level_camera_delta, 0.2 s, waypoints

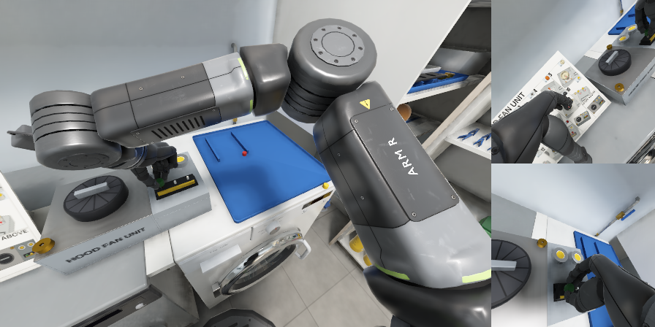R -198 306 269, 0 100 0, 4 0 100, 12, tips 15 32 124, 23 59 126, 7 60 125, -10 42 58, -22 41 52. L -487 241 26, 0 100 0, 25 0 -97, 96, tips 15 12 123, 21 -106 124, 4 -106 125, -13 -107 122, -28 -104 102. Base. Head -20 35. Camera 445, 3 67 74, 100 -5 0

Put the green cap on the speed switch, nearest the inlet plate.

R500502500500500500488t501507498i499496499m500496499r500500500l500500500 L500500500 B500500500
